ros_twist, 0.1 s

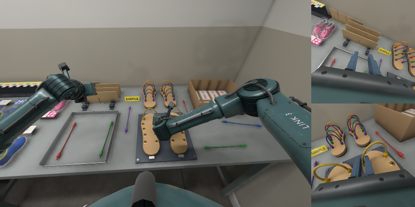R 556 -97 68, 84 -22 -49, -26 -97 0, 11. L 582 269 214, 76 12 -63, 17 -98 2, 30. Base. Camera 113 -6 539, 75 -5 -66, -7 -100 0

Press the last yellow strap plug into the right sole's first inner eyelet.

right_twist: {linear: {x: 0.000, y: 0.000, z: 0.000}, angular: {x: 0.00, y: 0.00, z: 0.00}}
right_gripper: {position: 0.016}
left_twist: {linear: {x: 0.000, y: 0.000, z: 0.000}, angular: {x: 0.00, y: 0.00, z: 0.00}}
left_gripper: {position: 0.030}
cmd_vel: {linear: {x: 0.000, y: 0.000}, angular: {z: 0.00}}
